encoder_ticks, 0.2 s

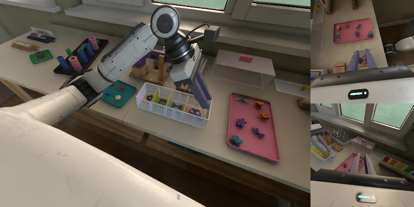R joints 88 101 -75 136 -91 34 12, 465 -273 229, 79 45 -42, 50 -87 0, 18. L joints 54 22 -39 105 77 -95 157, 451 2 97, 3 -59 -81, -100 -6 0, 25. Torso joints 212. Base. Head 25 52. Camera 138 33 424, 56 27 -78, 43 -90 0
3045,3193,1192,3598,1011,2434,2179,18,2668,2302,1603,3245,2927,962,3836,25,212,0,0,2048,2338,2636

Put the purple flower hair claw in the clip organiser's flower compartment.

3045,3193,1192,3598,1011,2434,2179,18,2679,2248,1595,3192,2924,993,3804,44,212,0,0,2048,2338,2636
